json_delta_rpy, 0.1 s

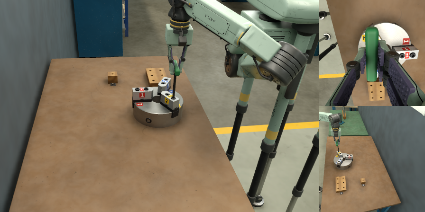R 505 71 1062, 0 0 -100, 100 -7 0, 17. Base. Camera 745 1013 1544, -16 -82 -55, -99 16 5

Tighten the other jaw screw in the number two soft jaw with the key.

{"arm": {"grip": 0.00}}
